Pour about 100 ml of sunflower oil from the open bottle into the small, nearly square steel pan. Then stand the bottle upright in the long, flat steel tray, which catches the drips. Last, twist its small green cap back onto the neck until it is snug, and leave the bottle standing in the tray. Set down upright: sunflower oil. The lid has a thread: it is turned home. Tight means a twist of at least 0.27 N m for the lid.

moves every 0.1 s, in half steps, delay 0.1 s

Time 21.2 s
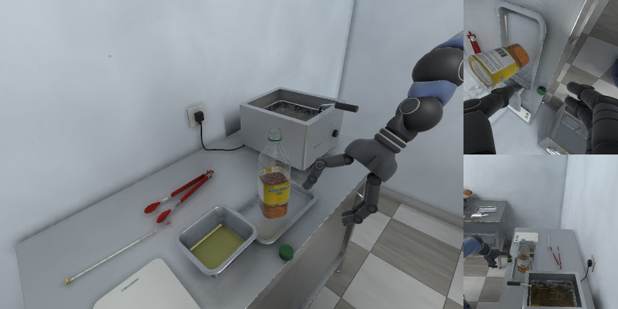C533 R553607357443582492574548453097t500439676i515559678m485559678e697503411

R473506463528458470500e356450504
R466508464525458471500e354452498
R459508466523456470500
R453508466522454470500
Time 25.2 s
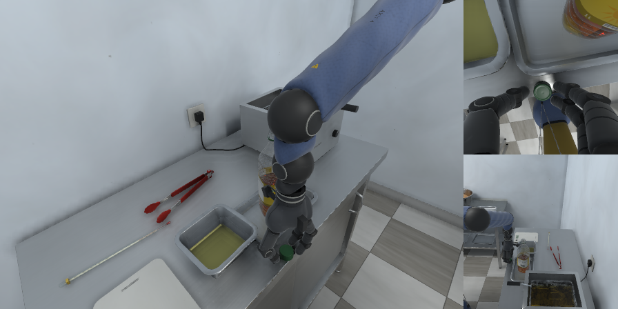C533 R525630340500600500587500549040t500468676i515532678m485530678e605491390

Rt500505500i500496500m500494500
Rt500505500i500496500m500494500
Rt500505500i500496500m500494500
Rt500499500i500496500m500499499
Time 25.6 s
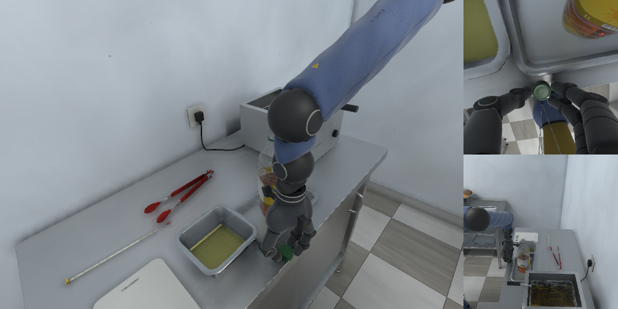C533 R525630340500600500587500549029t500473677i515527678m485524679e605491390

Rt500501500i500500501m500498499
Rt500508497i500495498m500493497
R501494498t500517494i500490496m500488496
R501484498500496500500t500518493i500488495m500486495
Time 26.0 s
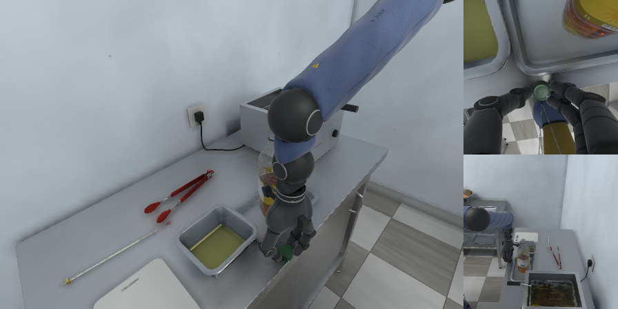C533 R525630340500600500587500549027t500474676i515526678m485523678e605491390

R499470497500490500500t500517494i500488497m500486496
R498450499500482500500t500513496i500491498m500489497e504460501
R497430501500474500500e503442499
R495406507500466500500t500514495i500489497m500488496
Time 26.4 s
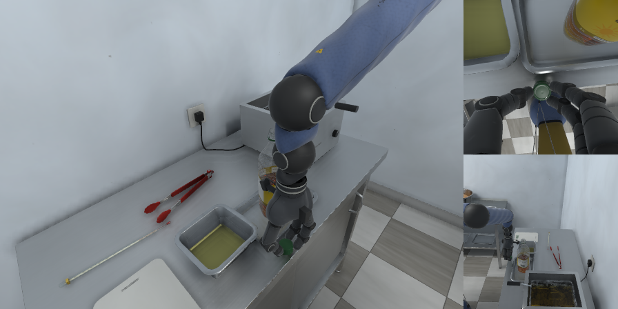C533 R525623341500600500583500556026t500475676i515526678m485522678e606487390

R493388512500460500500
R493380519501458498500t500516494i500488496m500486495
R489374524501456498500t500518493i500486495m500485495
R487374531500454500500t500519493m500484495
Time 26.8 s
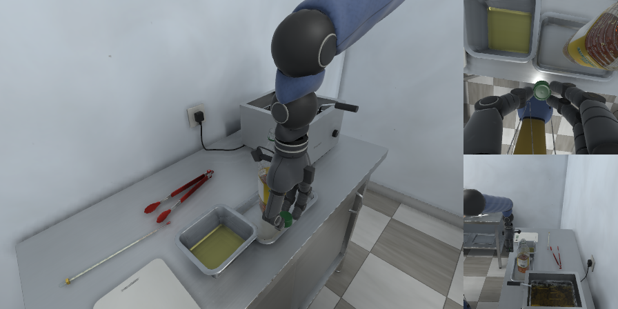C533 R523600344500600500563500578025t500475676i515525678m485522678e609469391

R489376536500454500500e527412491
R490378545501452498500e528410487
R492382552501450498500e529416485
R495390566501446498500e534424489
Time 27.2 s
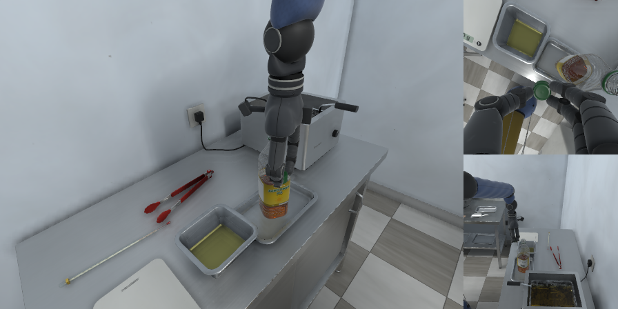C533 R521575353499600500532500595025t500475676i515525677m485522678e615450389

R499402574501444498500e534432489
R504426578501448498500
R507452575501454498500
R509476563500464500500
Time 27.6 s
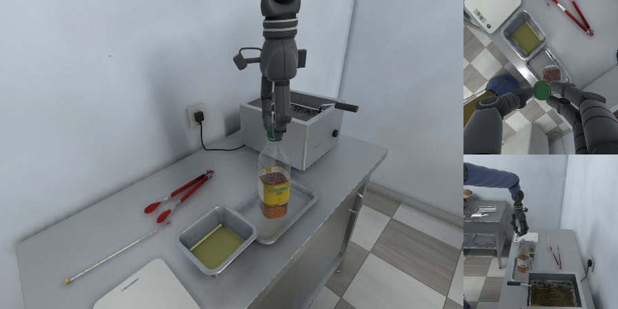C533 R521557369500600500495500600025t500475676i515525677m485522678e623435387

R508490548502474501500
R508498526502486501500
R503498510503494499500t500517494i500488497m500487496
Rt500515495i500489497m500488496
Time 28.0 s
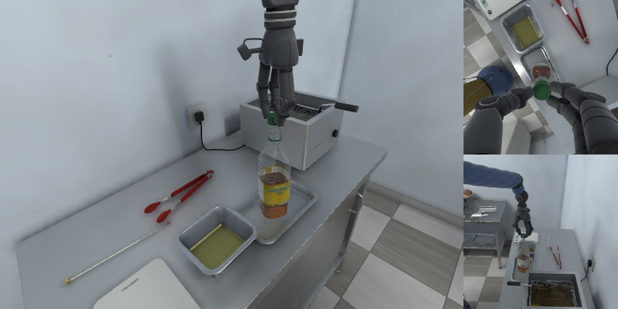C533 R523555379499600500478500598025t500475676i515525677m485522678e627432387

Rt500513495i500491497m500489496
Ri500490497
Rm500489497
R501498498
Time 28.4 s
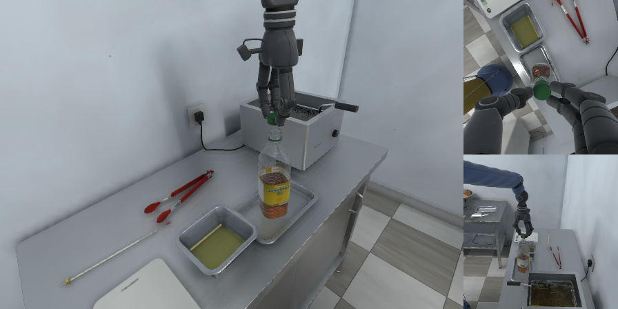C533 R523555379500600500478500598026t500475676i515525678m485522678e626432387

R503506497
R503516497
R503520497
R501518496
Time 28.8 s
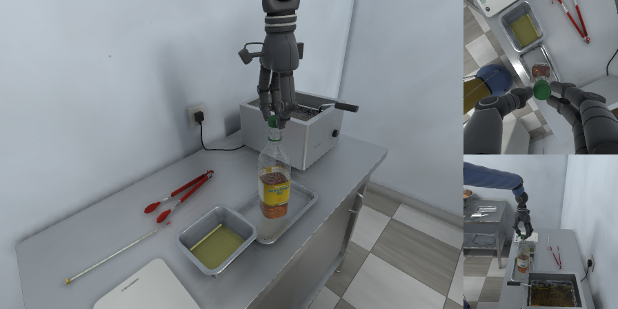C533 R523558379500600500478500598026t500475676i515525678m485522678e626433388

R499510496
hold
R501498496
R501498496
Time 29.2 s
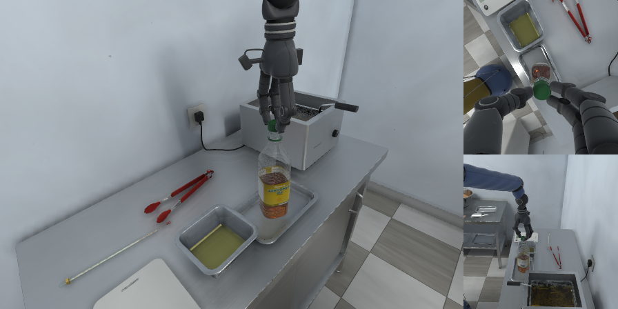C533 R523560379500600500478500598026t500475676i515525678m485522678e626434388

hold
hold
hold
R501502496
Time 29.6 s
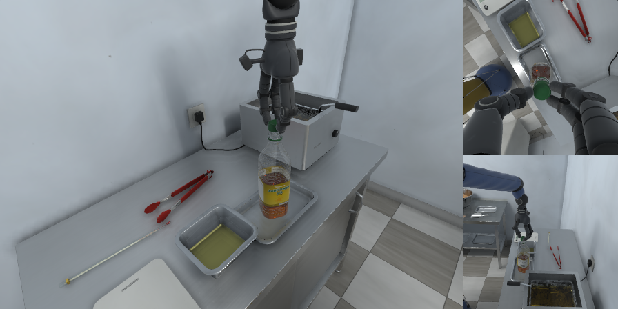C533 R523560379500600500478500598026t500475676i515525678m485522678e626435388

R501508496
R501512496
R501514498
R499516497t500514495i500490497m500488496
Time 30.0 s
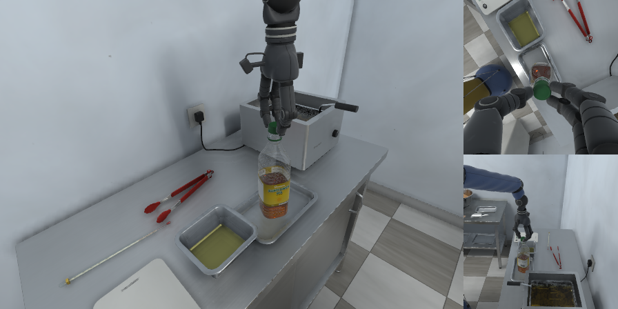C533 R523562379500600501478499598025t500475676i515525677m485522678e626436389

R499520496t500516494i500489496m500486495
R499516496t500513496i500491497m500489496
Rt500514496i500489497m500489496
Rt500516495i500488497m500487496
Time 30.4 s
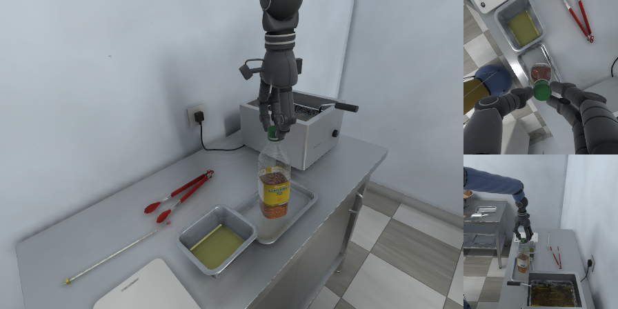C533 R523565379500600501478499598025t500476676i515525677m485522678e625437389

Rt500518494i500486496m500485495
Rt500518493i500485495
R501508496500506500500
R501510496500540500500
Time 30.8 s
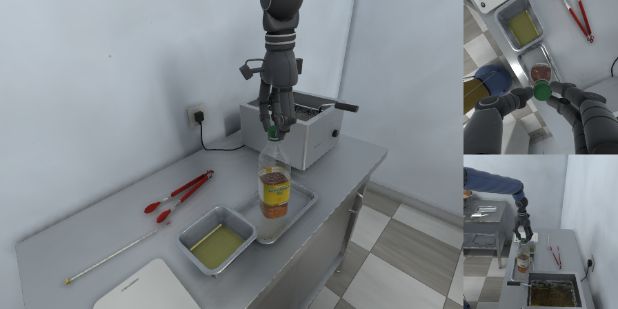C533 R523565379500600500478499598025t500476675i515525677m485522678e625438389

R501512496500578500500
R501514498498600499500
R499514497497604501500e500542517
R501514498500604500500
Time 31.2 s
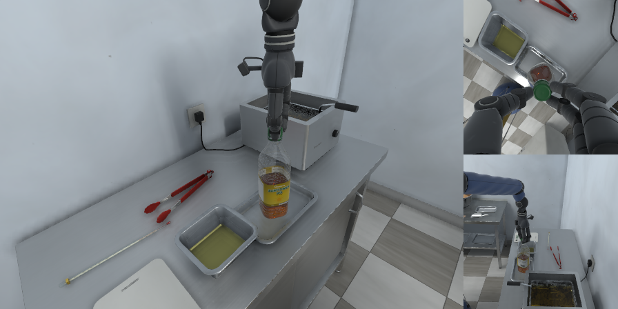C533 R523565379500600500532500595024t500476675i515525677m485521677e626443392

R501514498500604500500
R501514498500604500500
R503514499500604500500
R503514499500602500500t500519493i500487496m500485495
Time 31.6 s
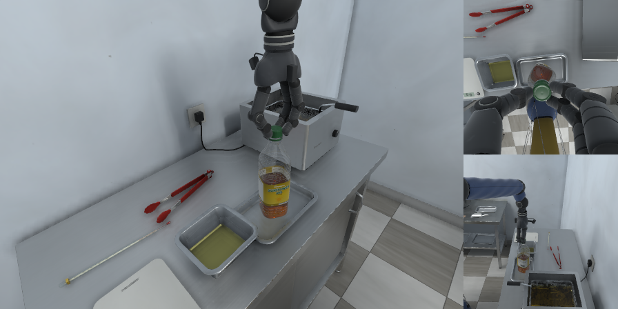C533 R522565379499600500592501539024t500476675i515525676m485521677e627451395

R503514499498604499500e498536510
R503514499498604499500
R503514499500602500500
R504514499500604500500
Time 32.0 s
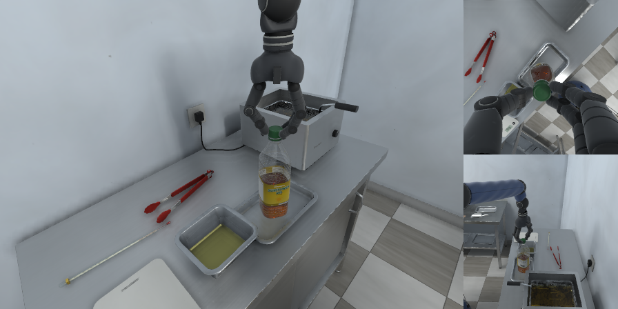C533 R522565379499600500597501476024t500476675i515525676m485521677e627455396

R504514499498604499500
R504514499498604499500e497534508
R503514497501600498500
R505514498501596498500e497512501
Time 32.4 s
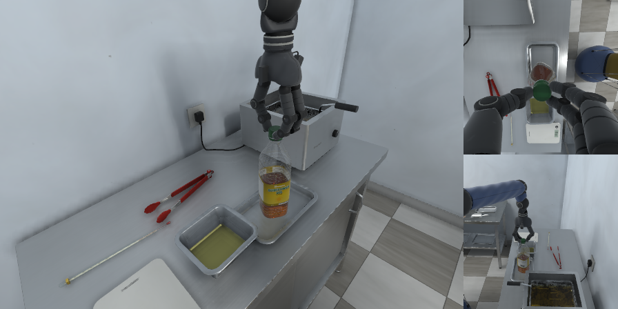C533 R522565380499600500556500417024t500476675i515525676m485521677e628461398

R505514498500594500500e498502499
R505516498500596500500e501510503
R506518496498600499500e500526506
R506522496498598499500e499516504
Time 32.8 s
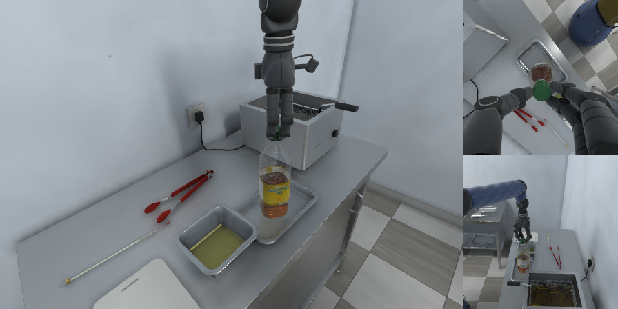C533 R522566380499600501490500401024t500476675i515524676m485521677e628461398

R506522496498594499500e498502499
R506526496500594500500e499518504
R506532494500598500500e499538508
R506536494498600499500e498532506
